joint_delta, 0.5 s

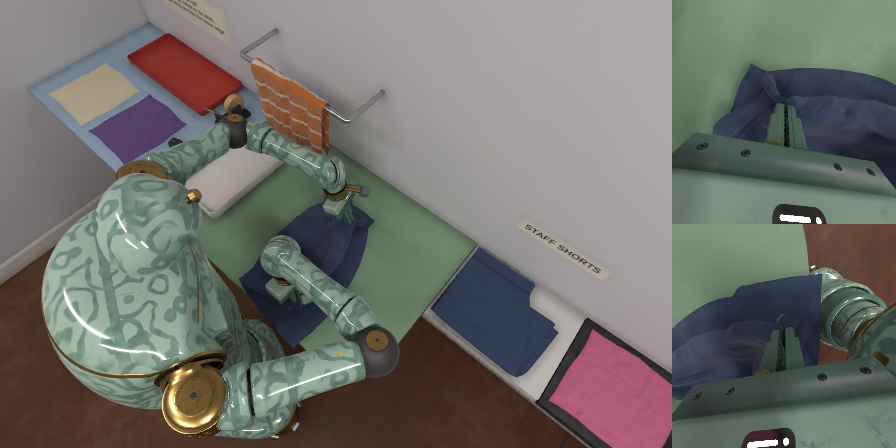R joints 93 13 -99 125 115 -108 33, 297 -28 124, 2 -8 -100, -91 -42 1, 7. L joints 76 39 -82 94 94 -82 26, 543 150 78, 20 -21 -96, -80 -60 -3, 3. Torso joints 319. Base. Camera 243 -416 1129, 21 46 -86, 91 -42 -1

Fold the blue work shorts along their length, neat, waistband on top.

R497503498499496501497498 L500497500496501499500502 B500500500
